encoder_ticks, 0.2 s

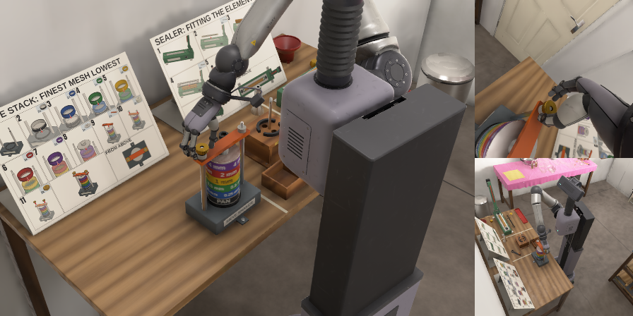R joints 139 8 53 128 143 8 157, 275 136 236, 0 0 -100, -6 100 0, 36, tips 13 15 104, 20 63 105, 6 64 105, -8 34 55. Torso joints 817. Base. Camera -546 670 1054, 60 -46 -65, -61 -80 1
3627,2139,2646,3510,3670,2144,3840,36,13,15,104,20,63,105,6,64,105,-8,34,55,817,0,0,2048

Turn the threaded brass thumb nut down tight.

3353,2224,2820,3352,3632,2516,3458,36,13,15,105,20,63,105,6,63,105,-8,34,56,818,0,0,2048
